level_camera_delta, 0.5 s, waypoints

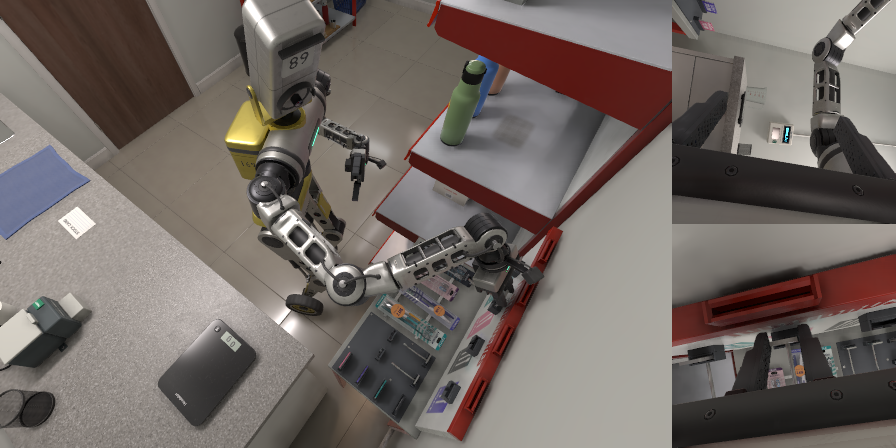R 347 735 236, 42 85 -32, -61 0 -79, 29. L 19 854 651, -13 -12 -98, 2 -99 12, 110. Base. Camera 1843, -5 86 51, 100 5 0

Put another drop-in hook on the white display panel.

R501507501501500500494 L500500500 B500500500
